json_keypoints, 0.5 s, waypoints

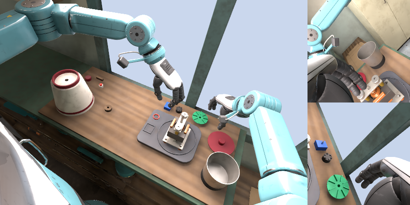R 643 -198 119, 0 1 -100, 70 71 1, 74, tips 15 3 125, 24 92 125, 7 92 125. L 504 -49 220, 1 -2 -100, -13 99 -2, 27, tips 15 -26 124, 24 -68 125, 6 -67 125. Base. Camera 165 -236 657, 53 37 -76, 63 -78 7
{"right": {"points": [642.6, -198.7, 239.2, 610.0, -231.1, 118.9, 675.7, -164.4, 119.5], "thumb": [15.1, 3.2, 124.6], "index": [23.8, 91.8, 125.3], "middle": [6.6, 91.8, 125.2]}, "left": {"points": [503.3, -46.6, 340.5, 501.2, -25.8, 220.0, 507.4, -71.8, 220.9], "thumb": [15.3, -26.1, 124.2], "index": [24.0, -67.7, 125.2], "middle": [6.1, -67.5, 125.4]}, "base": [0.0, 0.0, 0.000]}

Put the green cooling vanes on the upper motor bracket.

{"right": {"points": [678.4, -160.2, 183.1, 644.1, -191.7, 62.4, 715.9, -127.1, 63.8], "thumb": [15.2, 0.9, 124.3], "index": [23.9, 92.3, 125.8], "middle": [6.6, 92.9, 125.1]}, "left": {"points": [405.7, 63.7, 355.6, 390.1, 81.1, 235.6, 421.1, 46.4, 235.6], "thumb": [15.1, -26.4, 124.1], "index": [24.0, -68.1, 125.4], "middle": [5.9, -67.9, 125.5]}, "base": [-0.1, 0.0, 0.000]}
